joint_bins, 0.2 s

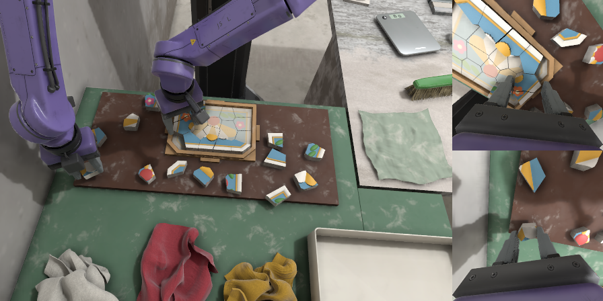R joints 114 5 2 75 6 -46 -11, 583 -267 58, 0 0 -100, -41 91 0, 38. L joints 101 -5 53 83 -54 -65 -55, 441 -70 57, 0 0 -100, 49 -87 0, 60. Torso joints 732. Camera 859 32 704, -48 1 -88, -6 100 5

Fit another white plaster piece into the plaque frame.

137 120 127 139 134 131 144 80 134 143 124 138 128 131 144 163 128
